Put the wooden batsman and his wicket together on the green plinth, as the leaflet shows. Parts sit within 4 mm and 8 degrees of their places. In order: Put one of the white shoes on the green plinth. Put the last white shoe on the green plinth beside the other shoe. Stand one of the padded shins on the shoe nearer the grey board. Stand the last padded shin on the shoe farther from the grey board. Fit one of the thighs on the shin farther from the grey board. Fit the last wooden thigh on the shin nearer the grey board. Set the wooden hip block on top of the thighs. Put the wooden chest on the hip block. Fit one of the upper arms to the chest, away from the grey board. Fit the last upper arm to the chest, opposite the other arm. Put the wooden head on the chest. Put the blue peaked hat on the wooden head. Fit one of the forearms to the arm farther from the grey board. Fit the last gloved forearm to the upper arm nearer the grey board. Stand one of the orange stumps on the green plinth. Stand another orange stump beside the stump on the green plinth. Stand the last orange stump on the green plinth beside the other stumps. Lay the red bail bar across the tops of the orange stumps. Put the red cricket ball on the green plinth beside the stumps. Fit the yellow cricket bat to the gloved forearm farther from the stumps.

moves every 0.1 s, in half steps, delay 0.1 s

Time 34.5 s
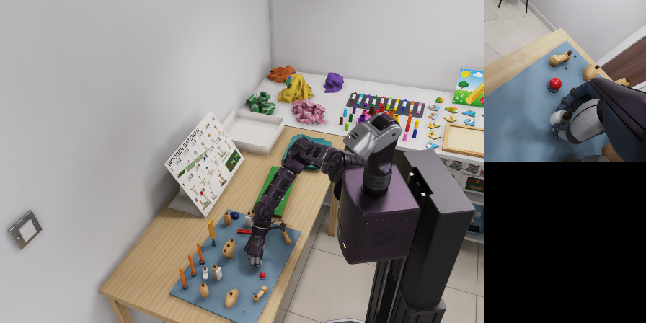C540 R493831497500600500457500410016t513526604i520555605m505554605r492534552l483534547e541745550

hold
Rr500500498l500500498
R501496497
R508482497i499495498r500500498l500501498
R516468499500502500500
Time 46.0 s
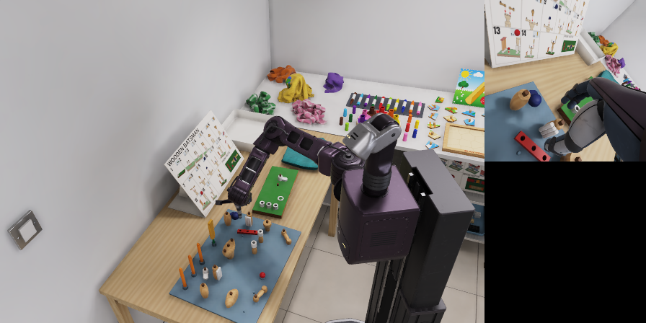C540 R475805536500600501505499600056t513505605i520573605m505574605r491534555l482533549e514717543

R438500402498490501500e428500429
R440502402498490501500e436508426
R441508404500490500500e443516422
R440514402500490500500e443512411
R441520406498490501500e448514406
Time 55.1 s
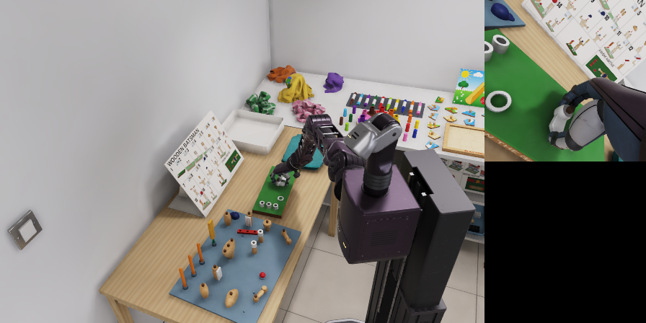C540 R521826599498600504407497537038t512514604i520564605m506565605r492536547l482535543e554725559

R498500501t503516497m499492498
R498498501
R497498497
R496500493
R499500492
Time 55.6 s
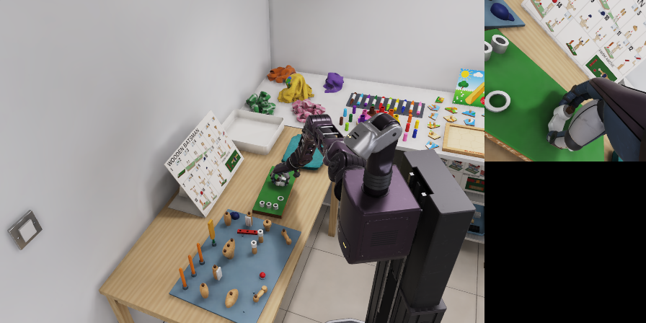C540 R521826599498600504407497537037t514514604i520564605m505564605r492536547l482535543e554725559

R506500492
R507500496t500516497
R507500502
R501502504
R497502503
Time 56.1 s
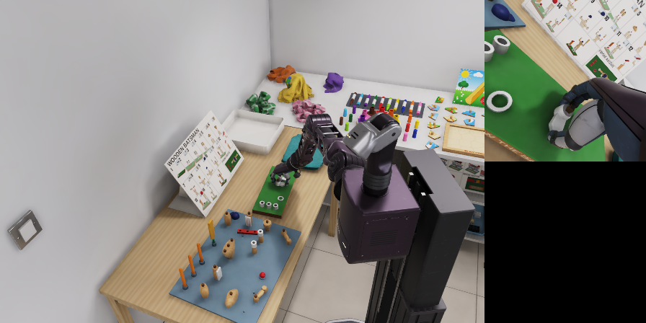C540 R522826599498600504407497537037t514515604i521565605m505564605r492536547l482535543e554725559

R497504499
R501504496
R501504496
R501504496
hold
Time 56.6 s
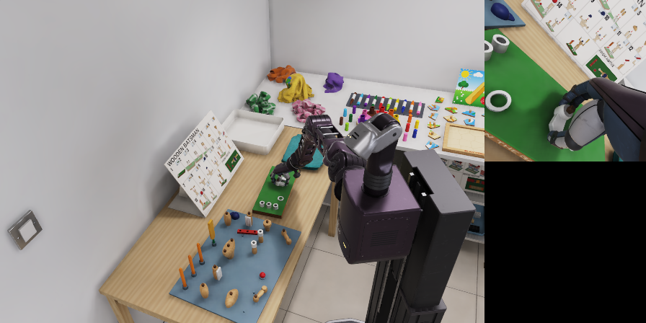C540 R521826599498600504407496537037t514515604i521565605m504564605r492536547l482535543e554726559

hold
R501500496
R501498496t500515497m501493498
R501494497
R501490497
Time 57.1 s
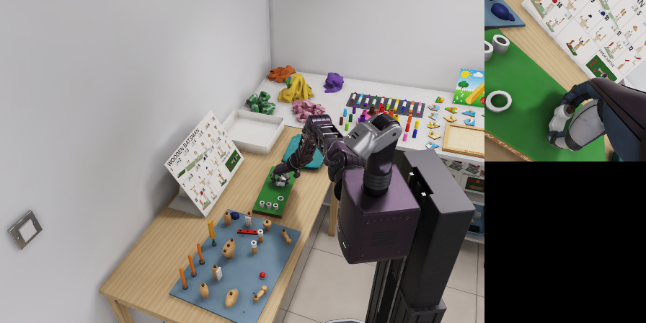C540 R521826599498600504407497537037t513515604i521565605m505564605r492536547l482535543e555725559

R500480500
R502476506
R502478514
R504484518
R502490514
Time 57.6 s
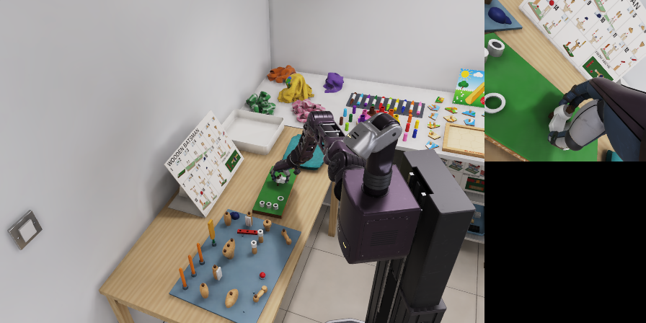C540 R522822601498600504407497537037t513515604i521565605m505564605r492536547l482535543e556722560

hold
R501498497
hold
hold
R495506485500498500500
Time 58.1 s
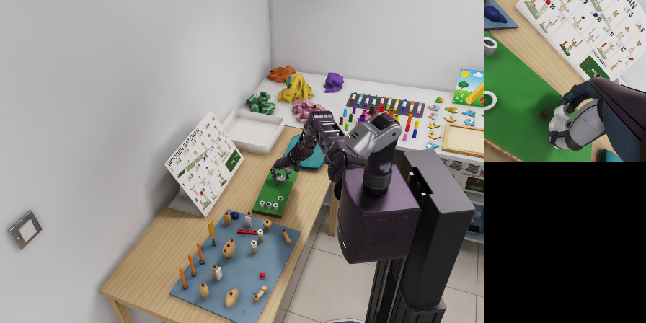C540 R522821603498600504407497537037t513515604i521565605m505564605r492536547l482535543e556722560

R493516473499498498500
R494518477
R496514489i498490498
R498512494
R499510496
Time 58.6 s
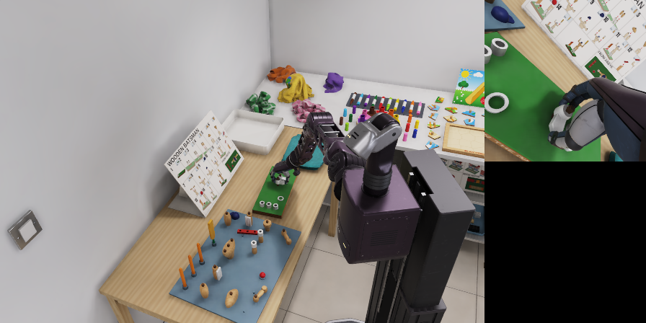C540 R521824599499600503407498536037t513514604i520564605m505564605r492536547l482535543e555724560

R500506500
R498502501
R497502497
R497500492
R501500491
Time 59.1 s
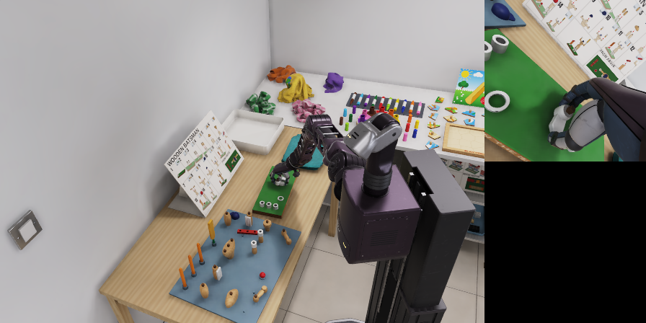C540 R521826599499600503407498536037t512514604i520564605m505564605r492536547l482535543e554725559

R504502494
R506502498
R504502501
R501502502
R499502503
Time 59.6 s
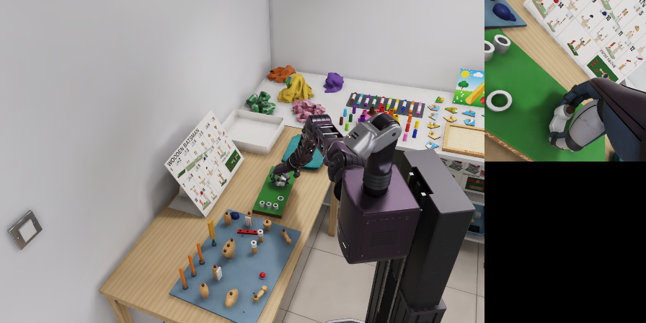C540 R521826599499600503407497536037t512514604i520564605m505564605r492536547l482535543e554726559

R498504501
R501504496502500499500
hold
hold
Rt502516497i498491499
